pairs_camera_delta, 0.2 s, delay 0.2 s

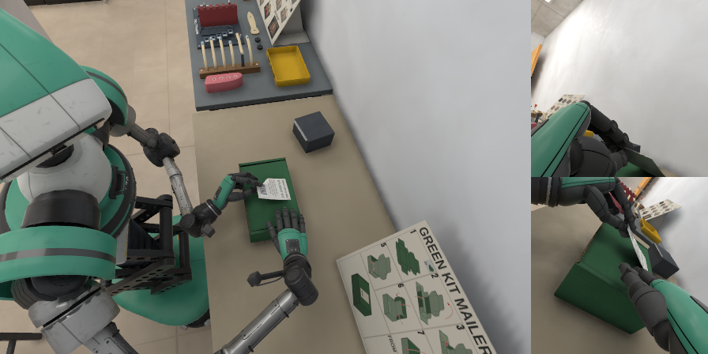R 52 201 800, -2 33 94, -5 -94 33, 28, tips 55 104 74, 27 144 97, 4 149 106, -17 144 97, -40 123 85. L -25 25 821, 92 -8 38, 0 98 21, 0, tips 15 -44 123, 24 -50 125, 7 -50 123, -10 -43 56, -22 -42 51. Base. Camera 1645, 2 -51 -86

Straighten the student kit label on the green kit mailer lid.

R: position x=+19 y=-51 z=-2 rotation rx=-0.9 ry=-4.6 rz=-7.5 grip=+1 thumb thumb_x=+0 thumb_y=+0 thumb_z=+0 middle middle_x=+0 middle_y=+3 middle_z=-3 ring ring_x=+0 ring_y=-1 ring_z=+1 little little_x=+0 little_y=+0 little_z=+0 | L: position x=+0 y=+0 z=+0 thumb thumb_x=-2 thumb_y=-10 thumb_z=-3 index index_x=-2 index_y=+6 index_z=-2 middle middle_x=-1 middle_y=+9 middle_z=-5 ring ring_x=+0 ring_y=+0 ring_z=+0 little little_x=+0 little_y=+0 little_z=+0 | base forward=+0 left=+0 turn_left=+0.0
